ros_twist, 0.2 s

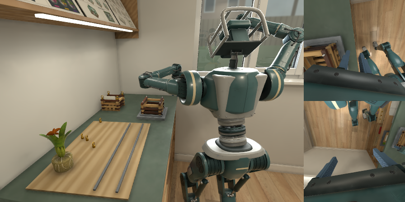R 302 -183 457, 0 0 -100, 0 100 0, 110. L 469 171 151, 1 1 -100, -62 -79 -1, 28. Base. Camera -757 493 550, 94 -10 -34, -12 -99 -2

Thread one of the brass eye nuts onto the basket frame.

right_twist: {linear: {x: 0.000, y: 0.000, z: 0.000}, angular: {x: 0.00, y: 0.00, z: 0.00}}
right_gripper: {position: 0.110}
left_twist: {linear: {x: -0.084, y: 0.173, z: 0.000}, angular: {x: 0.00, y: 0.00, z: 0.21}}
left_gripper: {position: 0.028}
cmd_vel: {linear: {x: 0.000, y: 0.000}, angular: {z: 0.00}}
